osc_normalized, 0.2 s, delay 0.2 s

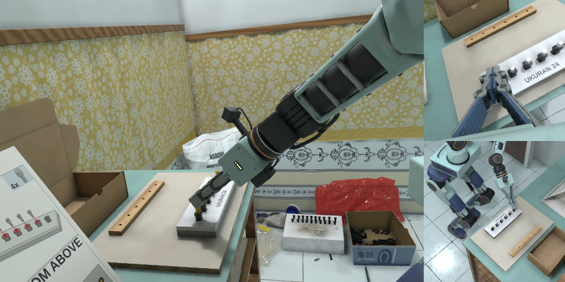R 499 -125 84, 66 -38 -65, -50 -86 0, 0. Base. Camera 456 513 396, 1 -96 -29, -99 2 -11

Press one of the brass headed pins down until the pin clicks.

[-0.001, 0.003, 0.023, 0.000, 0.000, 0.000, 1.00, 0.000, 0.000, 0.000]
